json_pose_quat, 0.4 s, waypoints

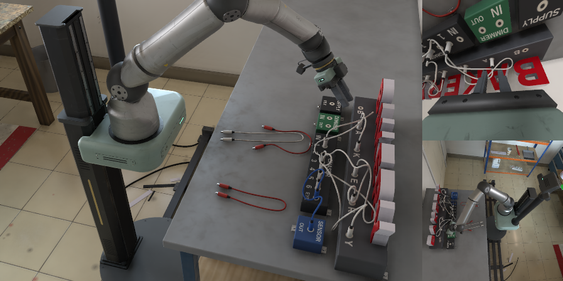R 638 224 963, 60 -18 -78, 29 96 0, 23. Base. Camera 589 -947 1764, -24 72 -65, 96 28 -4
{"arm": {"position": [0.638, 0.224, 0.963], "rotation": [0.330, 0.138, 0.933, -0.046], "gripper": 0.023}, "base": [0.000, 0.000, 0.000]}

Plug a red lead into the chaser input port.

{"arm": {"position": [0.600, 0.217, 0.974], "rotation": [0.210, 0.067, 0.975, -0.014], "gripper": 0.030}}
